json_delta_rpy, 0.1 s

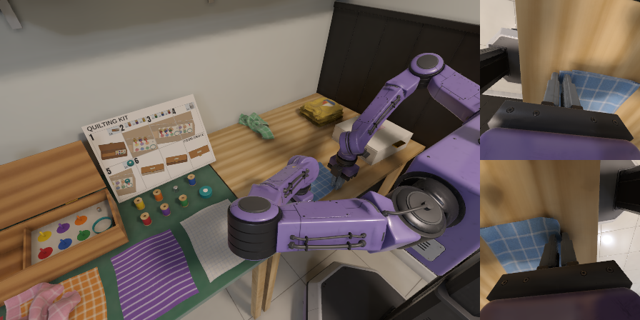R 344 2 14, 0 0 -100, -100 0 0, 11. L 343 226 13, 0 0 -100, 100 0 0, 10. Base. Camera 11 646 717, 63 -39 -67, -54 -84 -2

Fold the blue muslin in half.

{"right": {"grip": 0.08}, "left": {"position": {"x": 0.3, "y": 0.1, "z": -0.1}, "grip": 0.08}}
